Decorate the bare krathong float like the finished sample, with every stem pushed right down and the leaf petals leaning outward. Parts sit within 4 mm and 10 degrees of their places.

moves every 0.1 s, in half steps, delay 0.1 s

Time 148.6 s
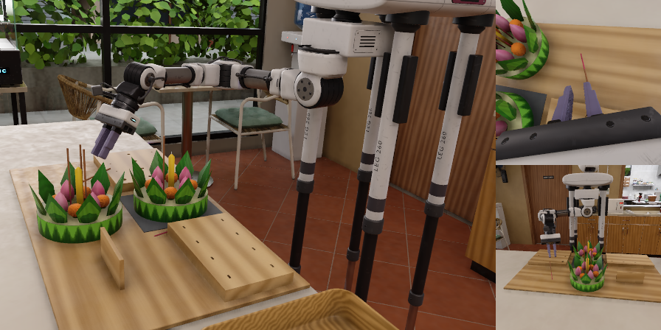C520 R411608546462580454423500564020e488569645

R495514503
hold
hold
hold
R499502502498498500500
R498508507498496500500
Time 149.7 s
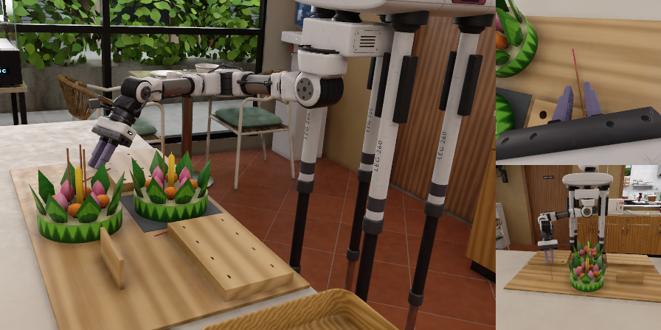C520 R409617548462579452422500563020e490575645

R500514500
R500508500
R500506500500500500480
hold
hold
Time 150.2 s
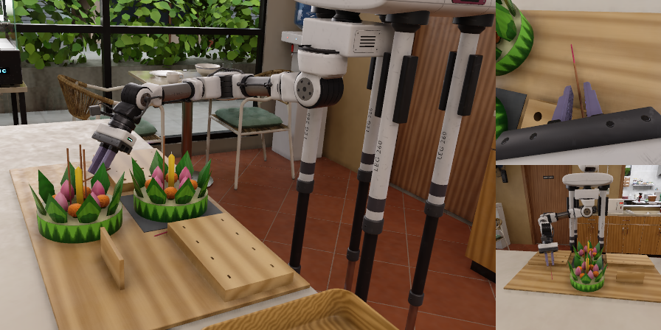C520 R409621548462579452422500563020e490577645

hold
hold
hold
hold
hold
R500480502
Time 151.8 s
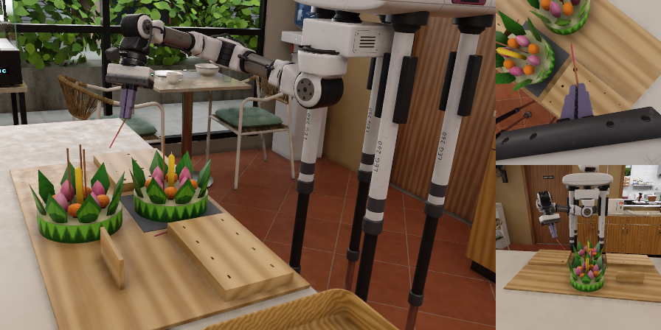C520 R430582554494594467401498512002e488551643

R587456509540434502500
R582458499539432508500
R576456491540432512500
R568454476538432519500
R560454462535432522500
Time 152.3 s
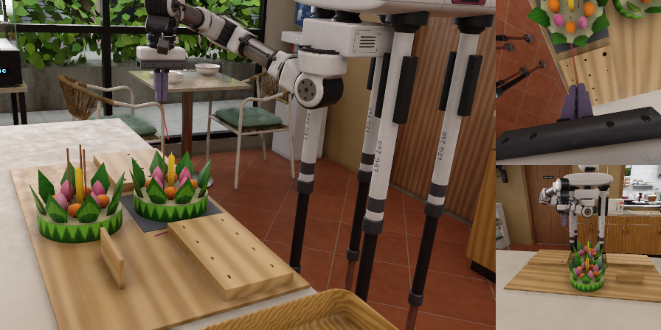C520 R452570553497600503412499452002e486534635

R551454448530432527500
R542454438526434530500
R535460427521436532500
R530472416516438531500
R522498410510444532500
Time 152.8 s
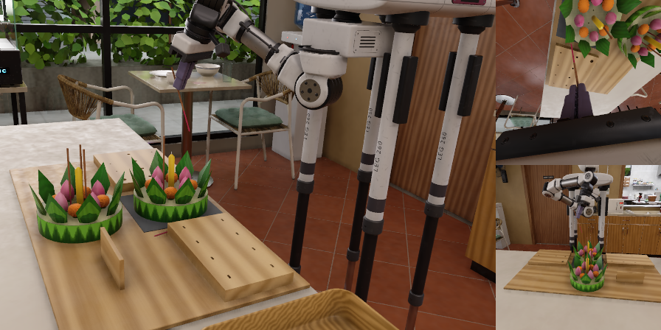C520 R464558537463592517457499410002e483519618

R514528412506448531500
R510562425503452528500e472522454
R505588441502458524500e456558464
R502600460498468517500e461562477
R502598477497478511500e475546490
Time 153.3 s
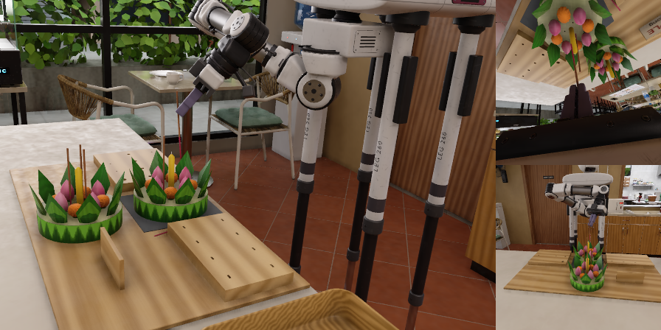C520 R467572517437577500500500400002e476521603

R502574491e486530493
R502548500e490520494
R500522500500500500500
R500508500
hold
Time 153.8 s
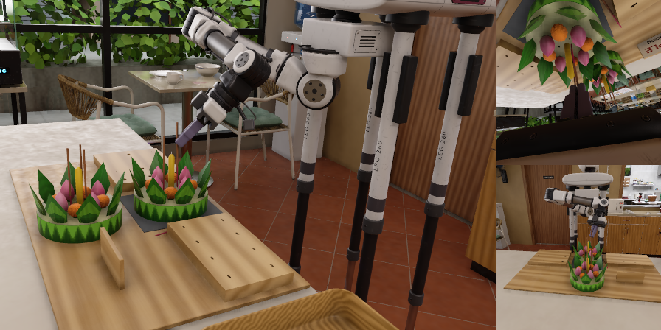C520 R467586515434575495507499400002e471529601

hold
R500500502
R502504501500500498500
R505508503
R507508502500500498500
R504508501
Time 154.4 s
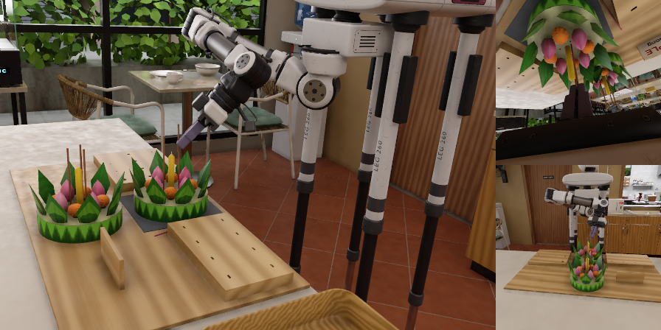C520 R468587515435575494507499400002e471529601

R500508500
R496510501
R494510500
R496510499
R500510500
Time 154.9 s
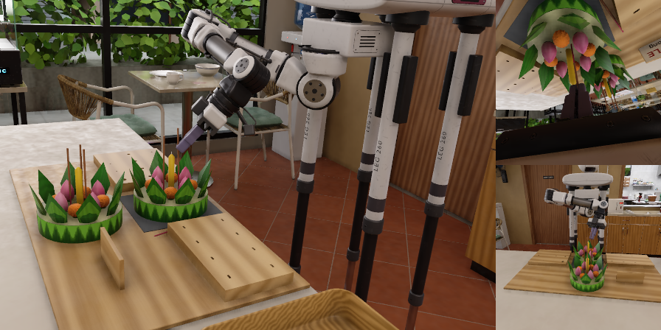C520 R467590515435576494507499400002e471530601

R500500500
hold
hold
hold
hold
hold
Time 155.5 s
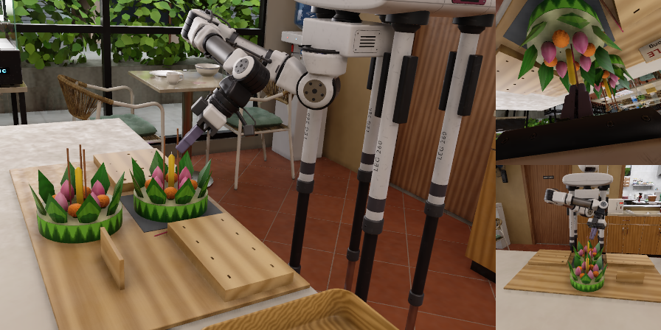C520 R467590515435576494507499400002e471530601

R500486500
R500474500
R500480500
hold
R500500500
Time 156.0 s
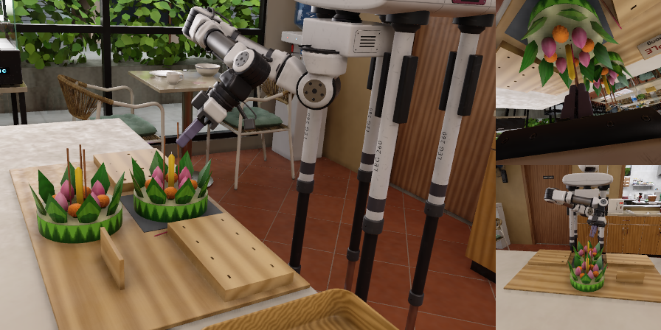C520 R467586515435576494507499400002e472529601

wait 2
R502504500
R504508499500500502500
R504510499
R504510501500500502500
R502510500
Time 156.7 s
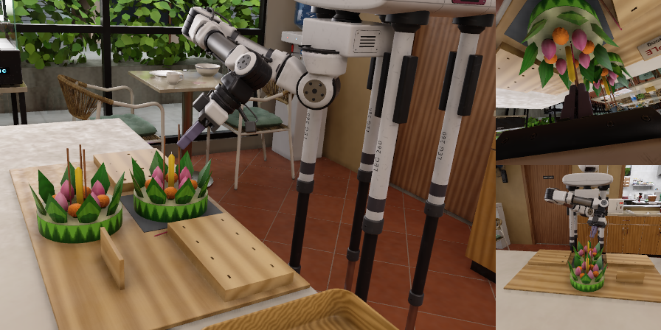C520 R468587515434575494507499400002e471529600

R498508499
R494508500
R494510501
R498512500
R500512500
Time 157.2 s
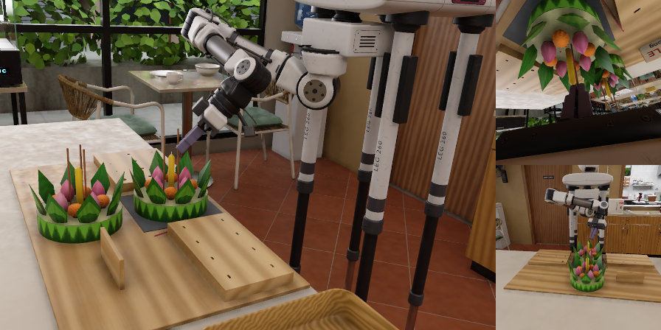C520 R467590515434575495507499400002e471530600

R502512500
R502512500
R502512500
R502512500
R502512500
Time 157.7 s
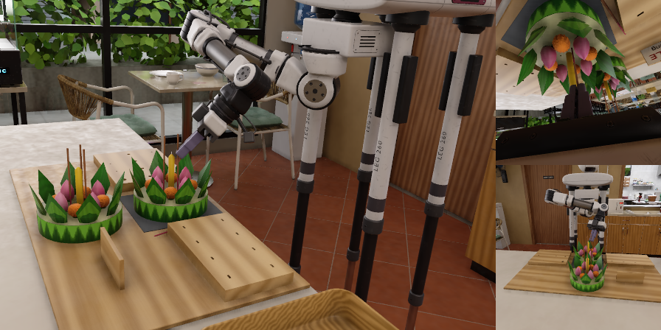C520 R467593515433574495507499400002e470531599

R502510500
R500506500
hold
hold
R502500500500500500512
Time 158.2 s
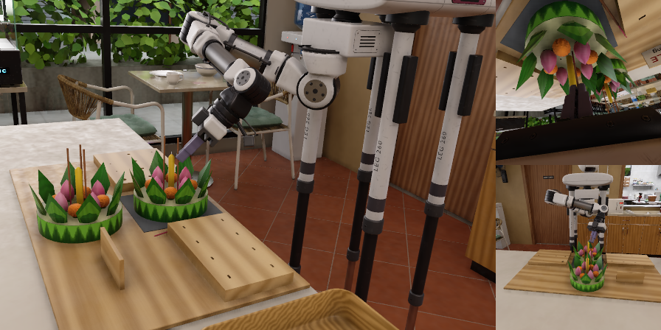C520 R467595515433574495507499400002e470532599

hold
hold
R500500500
R498496500
R498482500
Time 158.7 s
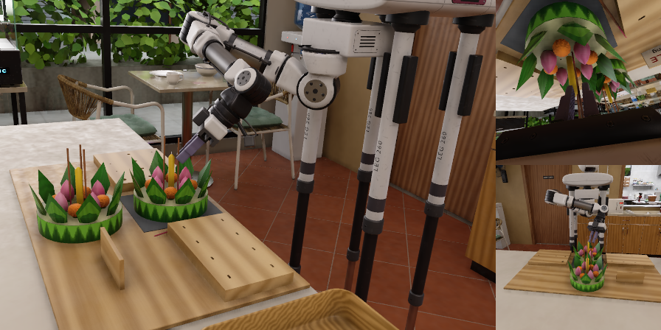C520 R468595515433574495507499400014e470532598

R500462500
R500440500
R500428498496502501500e512478515
R500436494485512500500
R503454487473522499500
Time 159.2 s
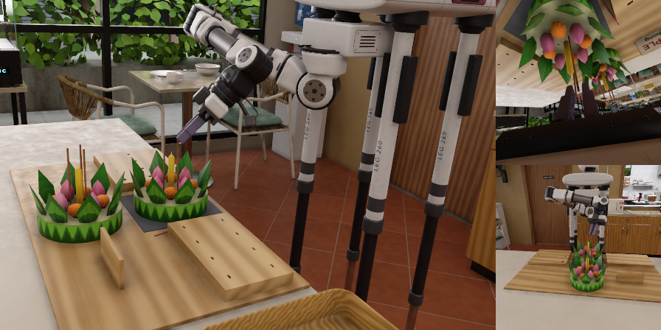C520 R468581515433574494506497400014e472527601

R505474480464528497500
R509486477458532496500
R509494473449538495500
R509500471440544491500
R509504471432550486500e481548490
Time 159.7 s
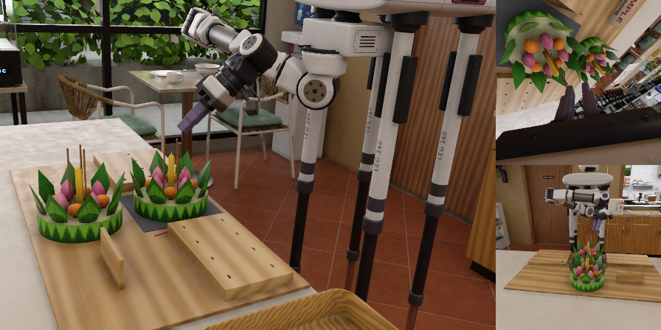C520 R470576509433572485476459412014e471529600

R511506470428552484500
R511508470425554480500e490530494
R509508471424554478500e491528498
R509506473423552474500
R511510472425550472500
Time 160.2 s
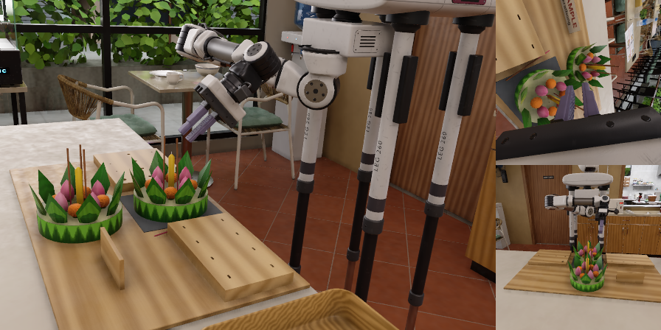C520 R472578501433567469437426477014e467540598

R509510473426550468500
R511510472425548466500e491576488
R511512470426548463500e492560494
R513516470428544461500
R513520470434540461500
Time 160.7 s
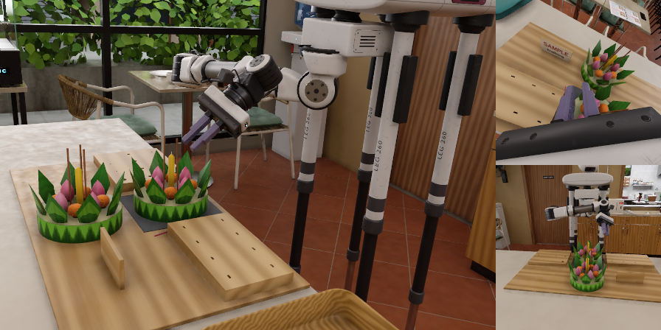C520 R475581493435560454425460553014e464559595

R511522470446532466500e501562487
R509522477465520478500e502524491
R507520488481510489500e500506502
R503514495e502502500
R500506500498502499500
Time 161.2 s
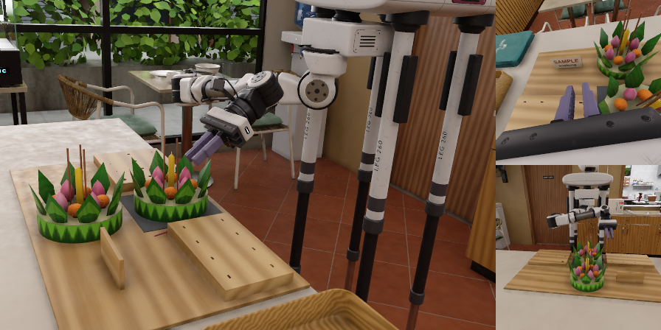C520 R477586487437555446435500576014e464572593

hold
hold
B499499500
B490496500
B475490500
B461485500
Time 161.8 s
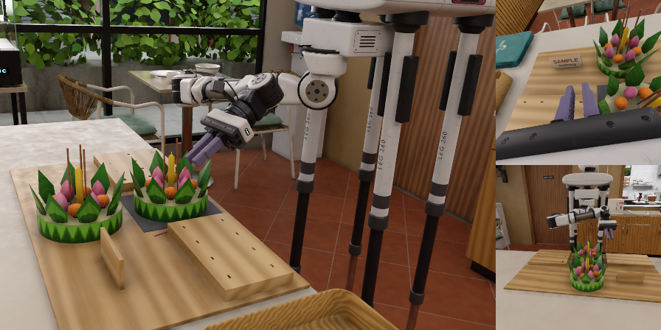C520 R477587488437555446435500576014e465572594

B454482499
B455482499
R500502498 B463485500
B477491500
R499502496
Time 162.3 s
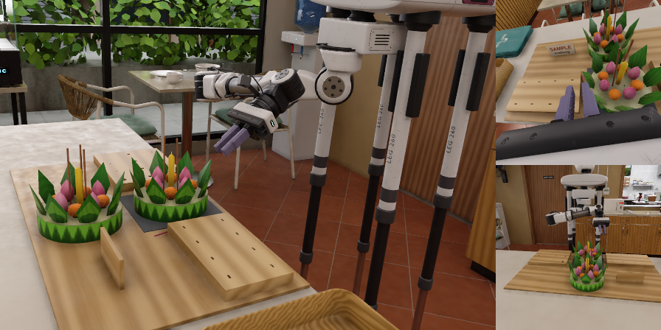C520 R492586508437555446435500576014e479572613

hold
hold
hold
hold
hold
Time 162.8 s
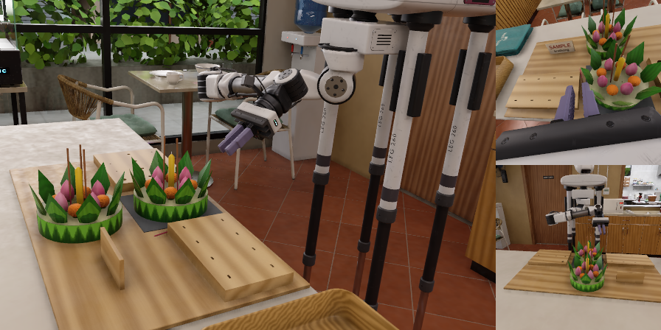C520 R493586509437555446435500576014e480572614

hold
hold
R500516500
R500538500
R500564500
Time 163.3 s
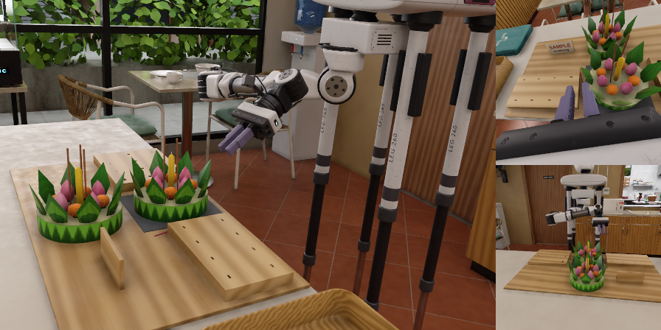C520 R493588509437555446435500576014e481572614

R500582500
R497592497
R492592494
R489578490e506528509
R487558489e500502502
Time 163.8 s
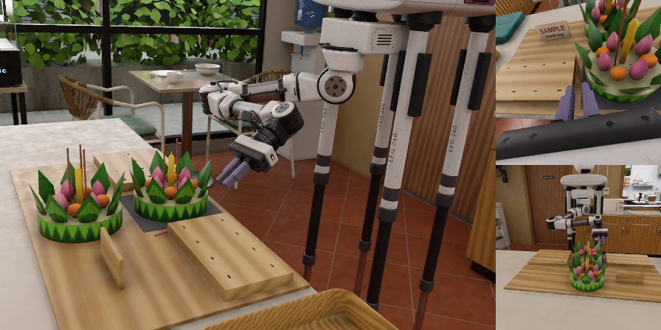C520 R492609508436555446435500576014e483583617

R486540487e494478491
R486526487e491470490
R492512492e494480493
hold
R500500500
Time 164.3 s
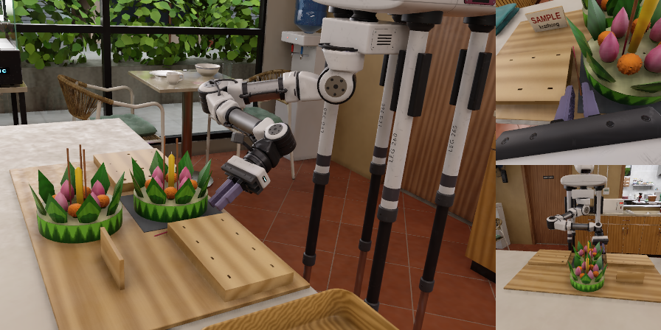C520 R489619505436555446435500576014e482580616

hold
R500500500500500500495
R497502497
R493504496
R492504494
R492504494
R494506493e499494494
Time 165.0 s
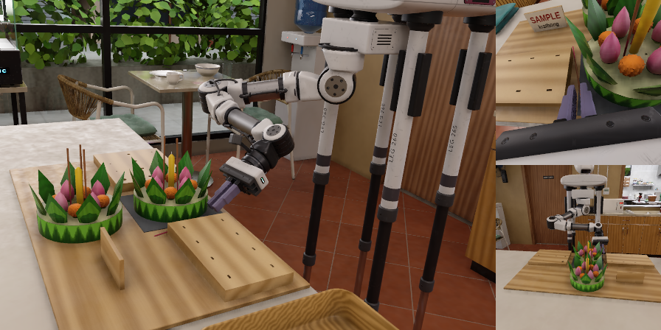C520 R487620505436555446435500576009e482580616

R494508493e498490492
R492508494e498490492
R492506494e499492494
R495506495e497490497
R499510496e496480491
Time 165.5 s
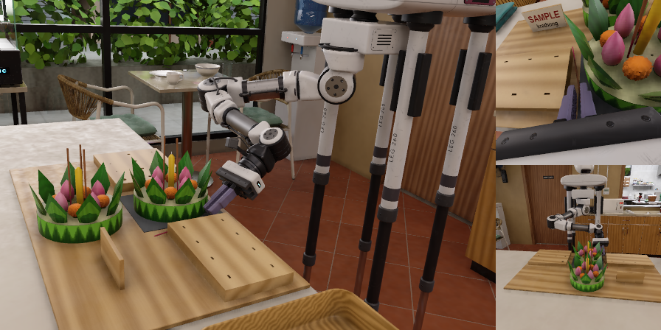C520 R485622503436555446435500576009e481578614

R500512498e495472487
R500512500e495468487
R500512500e495466487
R500512500e496466485
R500500500e500500500
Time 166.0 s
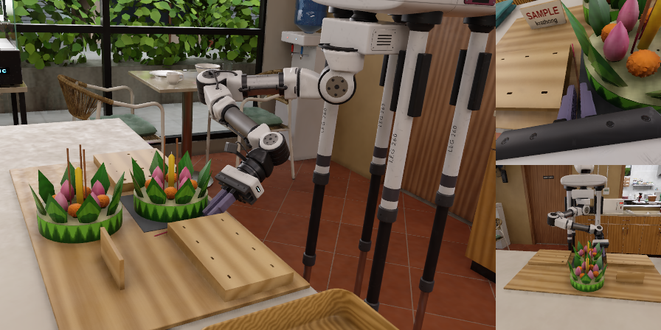C520 R485624502436555446435500576009e480571611

Re502520508
hold
hold
hold
hold
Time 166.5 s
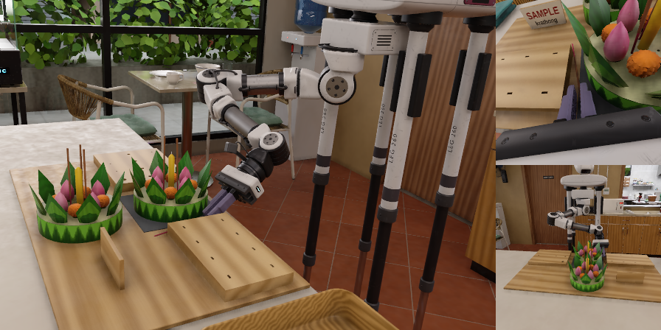C520 R485624502437555446435500576009e480572611

R498500500500500500491
hold
R498500500
hold
hold
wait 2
